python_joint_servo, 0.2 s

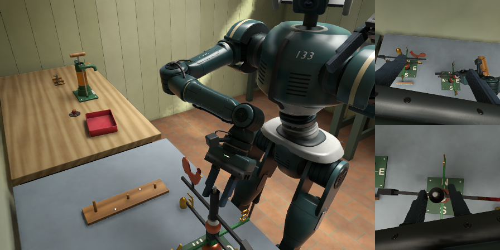R joints 81 1 -92 95 -131 87 86, 463 107 250, 53 9 -84, 17 -98 0, 39. L joints 32 110 18 124 -68 73 27, 363 316 603, 76 -16 -63, -23 -97 -4, 110. Torso joints 444. Base. Camera 830 498 761, -51 -70 -50, -81 59 0
right.servo_j([1.421, 0.010, -1.598, 1.661, -2.294, 1.512, 1.500])
right.gripper.move(0.039)
left.servo_j([0.555, 1.920, 0.313, 2.164, -1.181, 1.268, 0.465])
left.gripper.move(0.110)
torso.move(0.444)
base.move(0.000, 0.000, 0.000)

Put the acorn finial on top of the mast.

right.servo_j([1.443, 0.017, -1.575, 1.715, -2.271, 1.558, 1.522])
